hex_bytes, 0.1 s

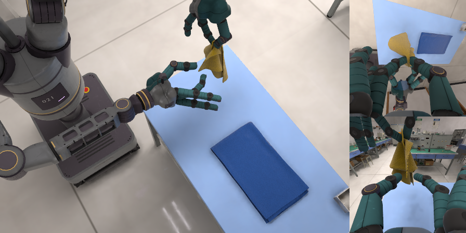R 34 1261 707, 83 14 54, 55 -1 -84, 37, tips 0 -34 232, 37 163 208, 0 32 234, -37 163 208. L 106 1139 783, 13 97 -19, 64 -23 -73, 0, tips 0 17 232, 37 -124 232, 0 -11 236, -37 -124 232. Camera 2396, -4 93 37, 100 5 0

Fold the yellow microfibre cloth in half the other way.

8107FE850800800800CF88008008008008008008008008008008008007FF801800800800800FFF800800800800800800800800800800800800
